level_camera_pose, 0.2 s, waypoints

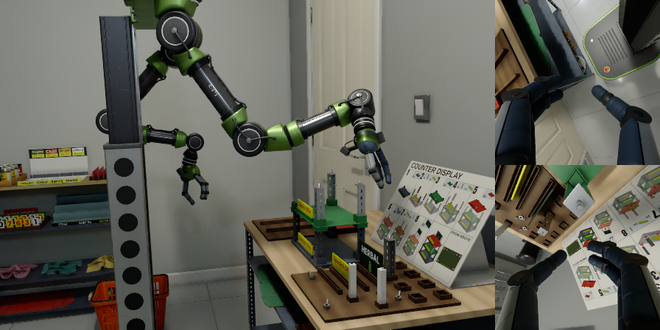R 368 225 1173, 30 94 -16, 49 -1 87, 30, tips 0 -24 146, 12 23 146, -12 23 147. L -216 371 1701, 29 88 -38, -82 43 37, 40, tips 0 29 146, 12 -28 146, -12 -28 147. Base. Camera 474, 0 14 99, 100 3 0
R592556543530594484549499587030t500500500i500500500m500500500 L446593675529588462418543537040t500500500i500500500m500500500 B500500500

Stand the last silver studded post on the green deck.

R590564526518598491542501591030 L446593675529588462417543537040t500501500
